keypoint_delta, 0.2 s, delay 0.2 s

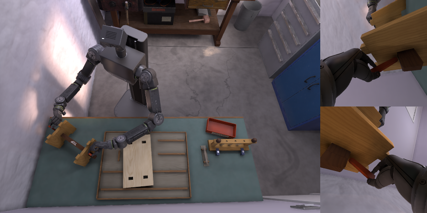R -676 1133 372, -48 -6 -88, 82 -39 -42, 7, tips 13 26 104, 13 52 105, 5 38 52, -9 36 47, -18 35 43. L -386 1140 198, -63 21 -75, 76 39 -52, 6, tips 13 -27 104, 13 -54 106, 5 -37 55, -8 -35 49, -18 -34 45. Base. Camera 1306, 4 90 43, 100 -5 0

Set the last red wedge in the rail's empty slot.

R503510498504497498494502503t501512496i502489496r500500500l500500500 L498509501494499505503504499t500494498i501506498m500500500r500500500l500500500 B500500500
